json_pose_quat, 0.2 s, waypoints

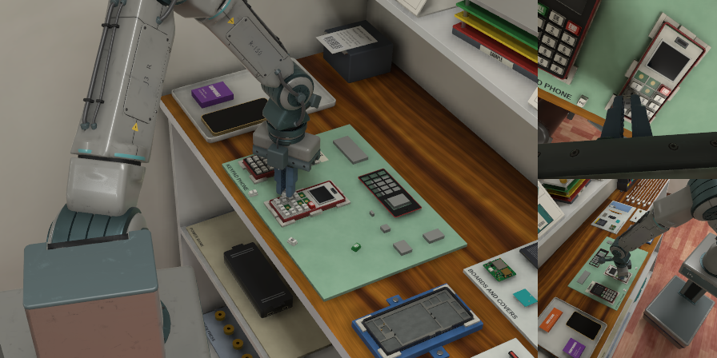R 397 -325 46, 0 0 -100, -62 -78 0, 8. Base. Camera -818 -54 1094, 76 -15 -64, -19 -98 0
{"arm": {"position": [0.397, -0.325, 0.046], "rotation": [0.002, 0.944, -0.330, -0.001], "gripper": 0.008}, "base": [0.000, 0.000, 0.000]}

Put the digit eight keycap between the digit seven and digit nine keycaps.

{"arm": {"position": [0.385, -0.325, 0.047], "rotation": [0.002, 0.997, -0.074, -0.001]}}
